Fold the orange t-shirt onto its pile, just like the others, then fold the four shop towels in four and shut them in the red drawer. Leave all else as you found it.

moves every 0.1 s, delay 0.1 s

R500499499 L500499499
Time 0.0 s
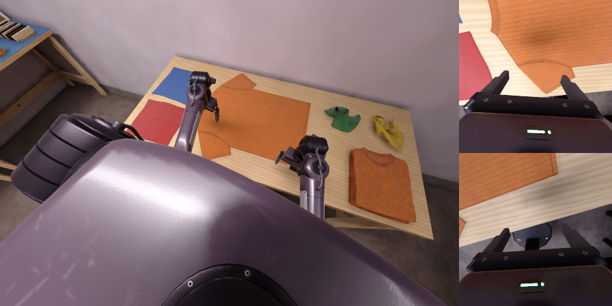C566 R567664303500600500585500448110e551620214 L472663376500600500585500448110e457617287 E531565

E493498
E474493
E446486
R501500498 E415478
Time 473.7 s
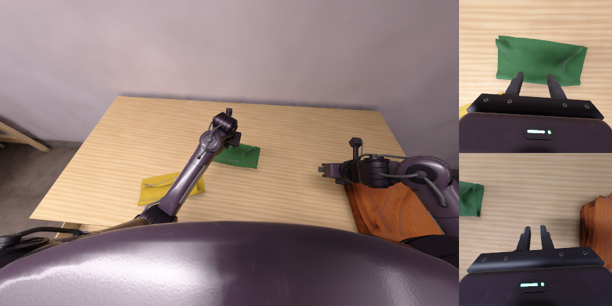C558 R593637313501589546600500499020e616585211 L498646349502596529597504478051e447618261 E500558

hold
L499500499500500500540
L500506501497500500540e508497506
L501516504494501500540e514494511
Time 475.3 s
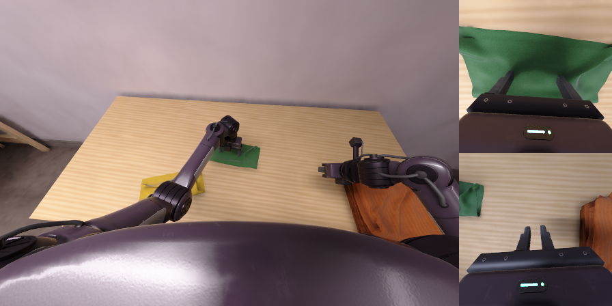C558 R593637313501589546600500499020e616585211 L500673354500600500597500475092e458609275 E500558

hold
hold
L499502499500500500490
hold
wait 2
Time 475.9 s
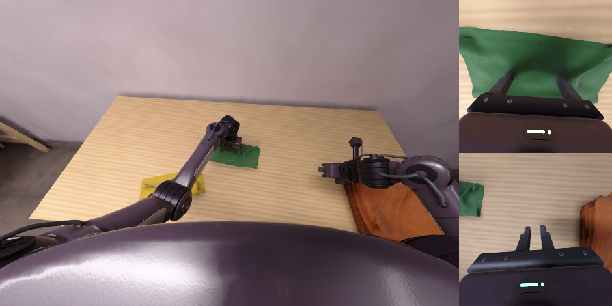C558 R593637313501589546600500499020e616585211 L500673355500600500597500476091e458609276 E500558

hold
hold
L499501498500500500490
L499501498500500500490
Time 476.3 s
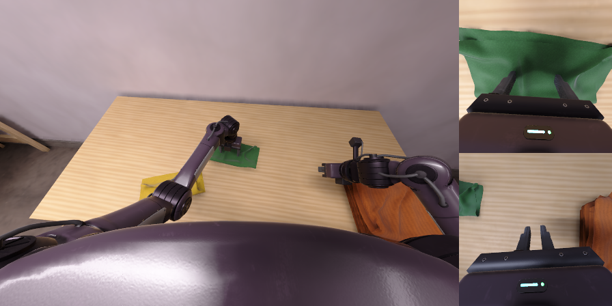C558 R593637313501589546600500499020e616585211 L500673355500600500597500476082e458609276 E500558

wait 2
L499502498500500500490
L499502498500500500490
L498501498500500500490
hold
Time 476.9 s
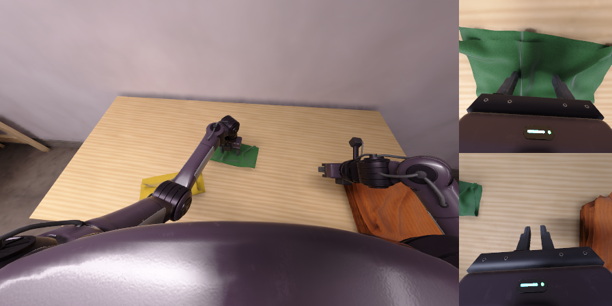C558 R593637313501589546600500499020e616585211 L500673355500600500597500476072e458609276 E500558

hold
hold
L499502498500500500492
hold
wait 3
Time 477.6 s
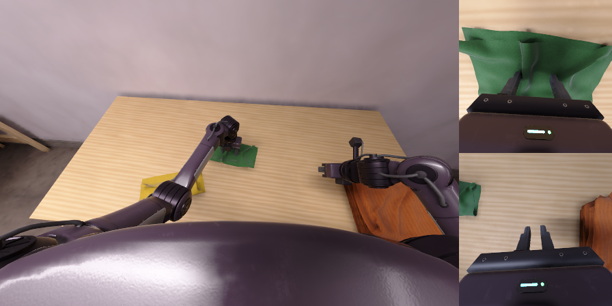C558 R593637313501589546600500499020e616585211 L500673355500600501597500476062e458609276 E500558

hold
L499501498499500500490
L499501498499500500490
hold
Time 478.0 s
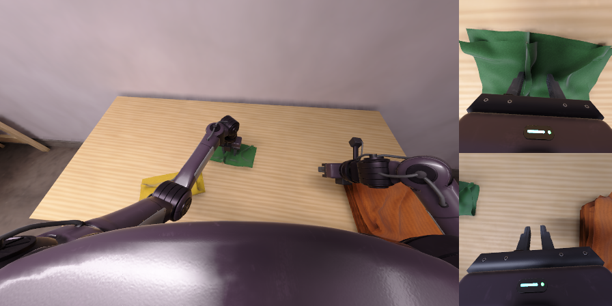C558 R593637313501589546600500499020e616585211 L500673355500600500597500476045e458609276 E500558

hold
L499502498500500500490
L499502498500500500490
L499502498500501500490
hold
L498502498500500500500
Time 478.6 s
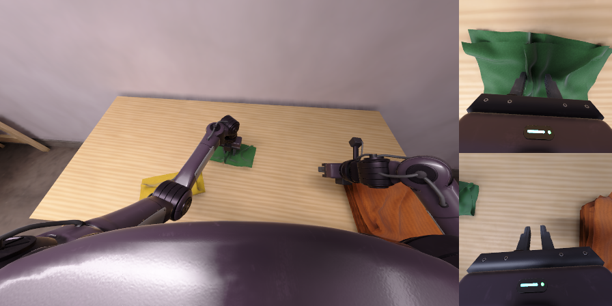C558 R593637313501589546600500499020e616585211 L500673355500600500597500475035e459609276 E500558

hold
hold
L499502498500500500491
hold
hold
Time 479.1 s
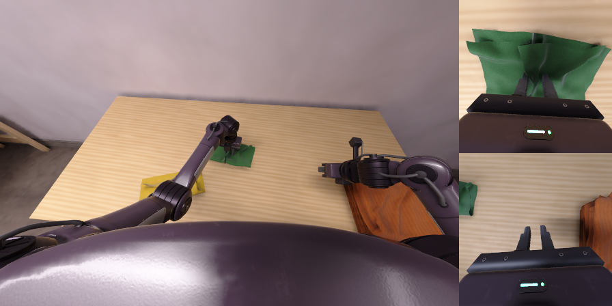C558 R593637313501589546600500499020e616585211 L500673355500600500597500475028e458609276 E500558

hold
L499502498500500500490
L498502498500500500490
L498502498
hold
L499502498500500500492
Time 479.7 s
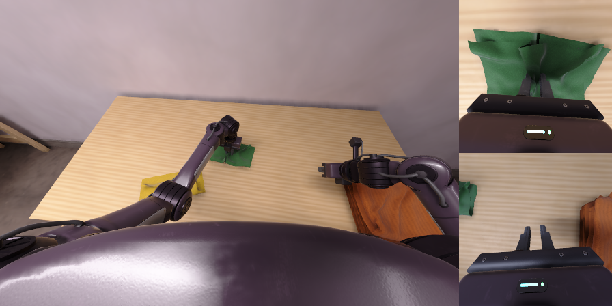C558 R593637313501589546600500499020e616585211 L500673355500600500597500475017e458609276 E500558

hold
L498503498500500500494
L498503498500500500494
hold
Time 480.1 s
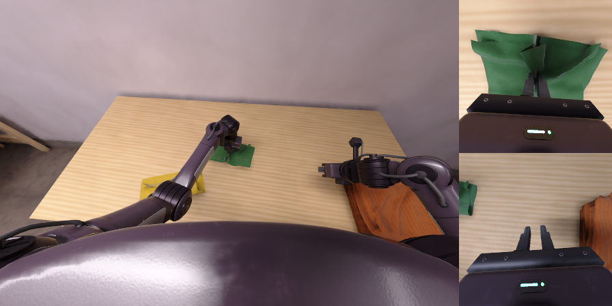C558 R593637313501589546600500499020e616585211 L500673355501600501597499475004e458609276 E500558

hold
hold
L498504497499500501490
hold
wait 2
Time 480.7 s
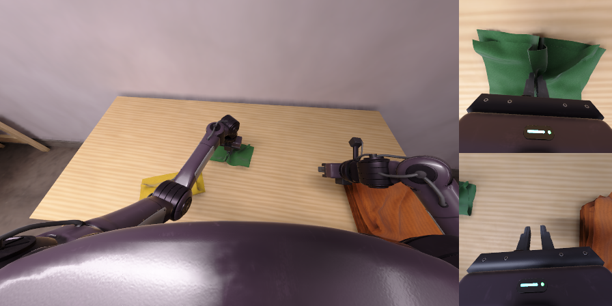C558 R593637313501589546600500499020e616585211 L500673355500600501597500475004e458609276 E500558

hold
hold
L497497497501500500500
L497490496502500500500
L499484497503500500500
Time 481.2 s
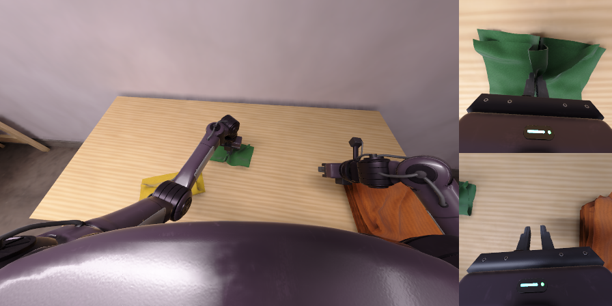C558 R593637313501589546600500499020e616585211 L500672355500600501597500475004e458609275 E500558

L499483496503500499500
L498483496504500499500
L498484496505500500500
L498484496505500500500
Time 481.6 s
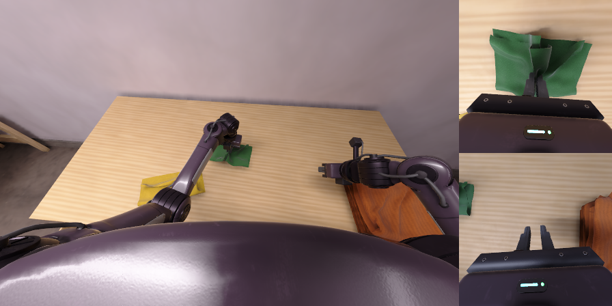C558 R593637313501589546600500499020e616585211 L500666353501600506597500475004e457612271 E500558

L498486496504500500500
L499491497
hold
hold
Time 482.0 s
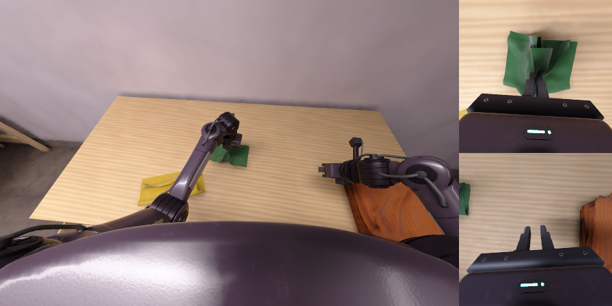C558 R593637313501589546600500499020e616585211 L499660352501599512597502475004e456614268 E500558

L499499500
hold
hold
hold
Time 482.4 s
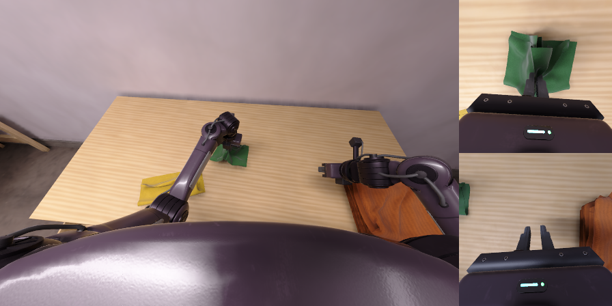C558 R593637313501589546600500499020e616585211 L499660352501599512597502475004e456614268 E500558

L498487495504500499500
L497474492507500499500
L496470490507499499500
L496471489507499499500
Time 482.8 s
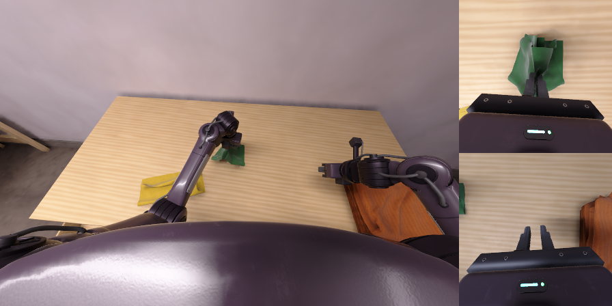C558 R593637313501589546600500499020e616585211 L499653350502598519597503475004e455616265 E500558

L496472488507500500500
L496474486506500500500e498504489
L496474484506500499500e499504488
L495475483507500499500e497505487
